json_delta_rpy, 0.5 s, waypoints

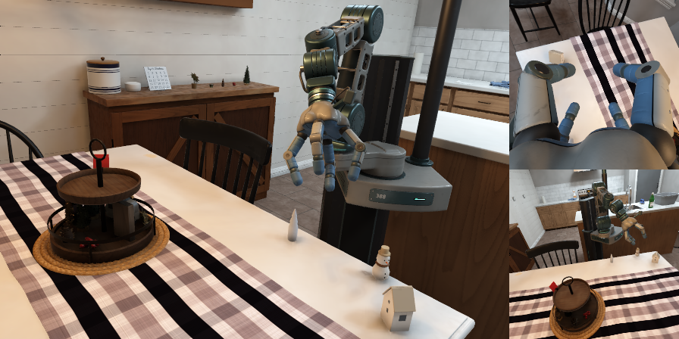R 470 -229 267, 63 5 -78, -24 -94 -26, 91, tips 0 -55 157, 55 0 157, 0 55 157, -55 0 157. Camera 1236 -349 544, -94 -3 -34, -5 100 6

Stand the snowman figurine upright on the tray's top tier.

{"arm": {"position": {"x": 100.8, "y": 140.5, "z": -107.5}, "rotation": {"roll": -0.5, "pitch": 5.8, "yaw": 26.0}, "thumb": {"thumb_x": 0.0, "thumb_y": -0.2, "thumb_z": 0.0}, "index": {"index_x": 0.4, "index_y": 0.0, "index_z": 0.0}, "middle": {"middle_x": 0.0, "middle_y": 0.4, "middle_z": 0.0}, "ring": {"ring_x": -0.4, "ring_y": 0.0, "ring_z": 0.0}}}
